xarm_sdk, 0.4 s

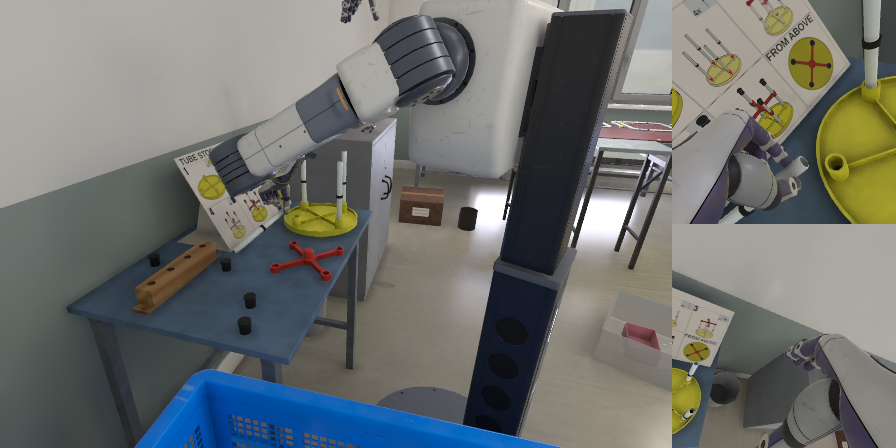R 544 -307 1373, 0 0 -100, 100 0 0, 96, tips 15 -12 123, 21 106 124, 4 106 125, -13 107 122, -28 104 102. L 605 -11 829, -2 -21 -98, -100 9 0, 4, tips 15 -33 125, 16 -59 126, 6 -45 66, -10 -42 58, -22 -41 53. Base. Camera -217 753 1273, 57 -71 -41, -78 -63 1
right.set_servo_cartesian([544.1, -307.3, 1372.9, -180.0, 0.0, 90.0])
right.set_gripper_position(850)
right.move_thumb(14.9, -12.0, 123.1)
right.move_index(21.1, 105.7, 124.2)
right.move_middle(4.0, 106.3, 125.3)
right.move_ring(-12.5, 106.7, 121.6)
right.move_little(-28.1, 104.4, 102.2)
left.set_servo_cartesian([604.9, -10.9, 829.3, -179.8, -12.0, -95.4])
left.set_gripper_position(35)
left.move_thumb(15.1, -32.9, 125.1)
left.move_index(15.5, -58.9, 126.3)
left.move_middle(6.1, -44.7, 65.8)
left.move_ring(-9.6, -41.6, 58.4)
left.move_little(-21.6, -40.8, 53.0)
base.move(0.0, 0.0, 0.0)

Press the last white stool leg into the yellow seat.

right.set_servo_cartesian([544.0, -307.1, 1373.0, -180.0, 0.0, 90.0])
left.set_servo_cartesian([608.3, 25.7, 885.0, -180.1, -10.2, -95.4])
left.set_gripper_position(0)
left.move_thumb(16.0, -42.3, 122.8)
left.move_index(17.3, -50.0, 123.9)
left.move_middle(6.0, -44.4, 65.9)
left.move_ring(-9.8, -41.1, 58.9)
left.move_little(-21.3, -40.8, 52.9)
base.move(-0.2, -0.1, 0.0)
